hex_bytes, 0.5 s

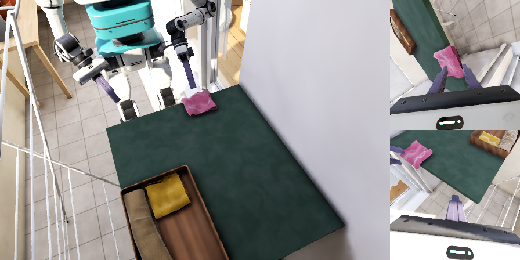R -345 713 662, 52 77 -37, -62 5 -79, 0. L -33 749 766, 28 67 -69, 3 71 70, 47. Base. Camera 784, -3 82 57, 100 3 0

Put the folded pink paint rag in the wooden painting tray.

800800800800800800FFF83B8AC8699A37AE545A1C800800800
